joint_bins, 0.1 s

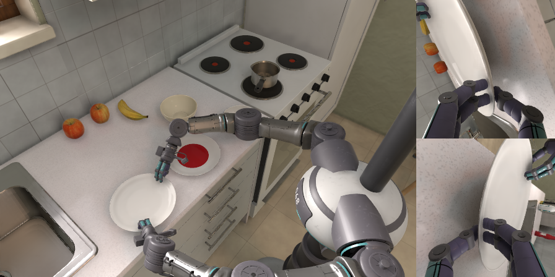R joints 79 30 103 42 -54 -62 -69, 505 -149 55, 31 74 -59, 22 55 81, 0, tips 0 -8 95, 8 1 95, -8 0 95. L joints 92 16 66 48 -29 -31 -75, 528 12 54, 46 -66 -59, -4 65 -76, 0, tips 0 10 95, 8 -3 95, -8 1 93. Torso joints 330. Camera 324 386 812, 3 -69 -72, -100 -4 -1

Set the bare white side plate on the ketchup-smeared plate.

128 132 128 133 128 129 129 0 128 128 128 128 128 128 128 128 128 130 128 126 133 127 132 131 0 128 128 128 128 128 128 128 128 128 128
